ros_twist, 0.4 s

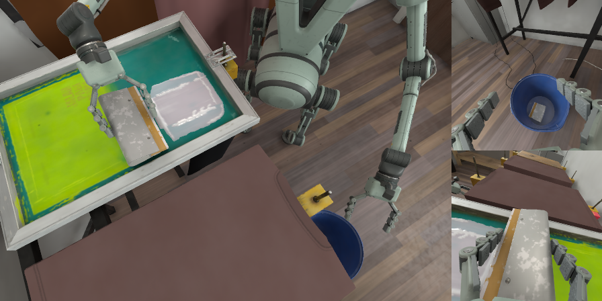R 656 -361 815, 59 58 -56, 71 -70 3, 97. L 675 367 483, 82 -3 -57, -4 -100 0, 116. Camera 863 -73 1332, -36 -10 -93, -26 97 0

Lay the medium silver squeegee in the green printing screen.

right_twist: {linear: {x: -0.038, y: -0.085, z: -0.074}, angular: {x: 0.02, y: -0.04, z: -0.02}}
right_gripper: {position: 0.088}
left_twist: {linear: {x: 0.000, y: 0.000, z: 0.000}, angular: {x: 0.00, y: 0.00, z: 0.00}}
left_gripper: {position: 0.116}
